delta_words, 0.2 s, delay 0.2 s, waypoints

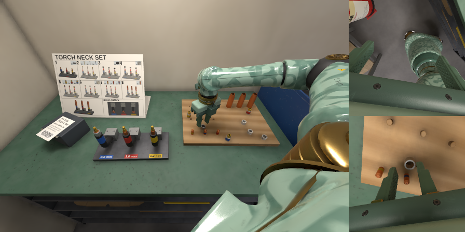R 125 451 430, 1 100 0, 86 -1 50, 34. L -409 213 -47, 0 100 0, 77 0 64, 110. Base. Head -40 44. Camera 512, 0 69 72, 100 0 0

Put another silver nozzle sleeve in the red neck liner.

R right 5 down 4 away 2 tipaway 0 L left 1 tipaway 0 B500500500 E501500
